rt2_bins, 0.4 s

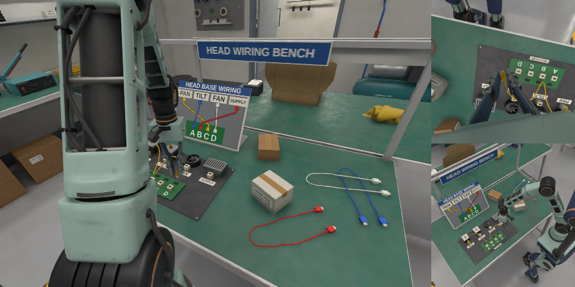R 378 249 941, -8 -3 -100, -46 89 1, 17. Base. Camera -6 -178 1408, 69 46 -56, 51 -86 -8

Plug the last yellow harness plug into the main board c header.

0 124 160 127 157 67 82 255 128 128 128
